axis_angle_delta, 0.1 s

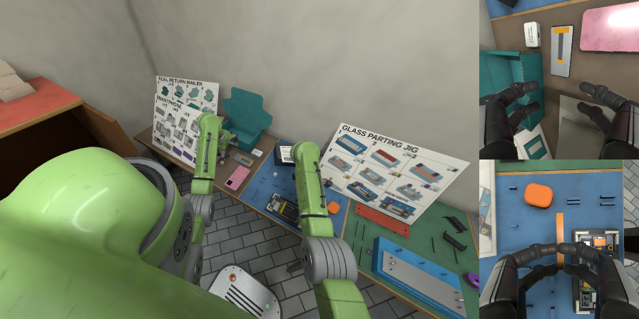R 530 -28 56, 1 -34 -94, -100 -1 -1, 0, tips 18 -8 130, 18 6 130, -18 13 131, -18 -9 131. L 554 403 98, 43 0 -90, -90 0 -43, 59, tips 18 37 138, 18 -37 138, -18 -38 138, -18 38 138. Base. Camera 98 44 695, 54 35 -76, 54 -84 0

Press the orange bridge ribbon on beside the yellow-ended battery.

right position: -4.2 3.2 -0.4; rotation: -0.45 0.78 -0.43 1.2; thumb: 0.0 0.0 0.0; index: 0.0 -0.1 -0.1; middle: 0.0 -0.4 -0.2; ring: 0.0 0.5 -0.2
left position: 0.0 0.0 0.0; gripper: 5.9; thumb: 0.0 0.0 0.0; index: 0.0 0.0 -0.1; middle: 0.0 0.0 0.0; ring: 0.0 0.0 0.0
base: 0.0 0.0 0.0
